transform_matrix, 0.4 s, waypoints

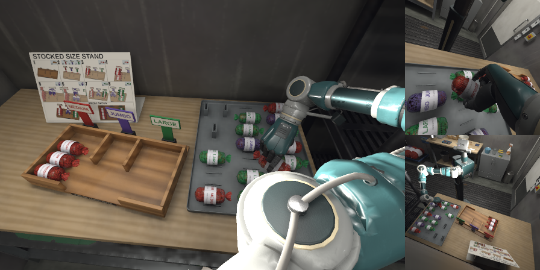R 115 -484 955, -1 2 -100, 7 100 2, 32, tips 15 14 124, 15 79 126, 6 45 63, -10 42 56, -22 42 51. Base. Head -55 48. Camera 94 -71 1473, 38 -54 -75, -82 -57 0
matrix: -0.998 0.066 -0.014 0.115 0.066 0.998 0.019 -0.484 0.015 0.018 -1.000 0.955; gripper: 0.032; thumb: 0.015 0.014 0.124; index: 0.015 0.079 0.126; middle: 0.006 0.045 0.063; ring: -0.010 0.042 0.056; little: -0.022 0.042 0.051
base: 0.000 0.000 0.000
head: -0.960 0.838

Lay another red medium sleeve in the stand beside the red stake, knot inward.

matrix: -0.798 0.603 0.013 0.233 0.603 0.797 0.027 -0.498 0.006 0.029 -1.000 0.978; gripper: 0.017; thumb: 0.016 0.032 0.121; index: 0.017 0.061 0.122; middle: 0.006 0.045 0.062; ring: -0.011 0.043 0.056; little: -0.021 0.042 0.051
head: -0.958 0.837
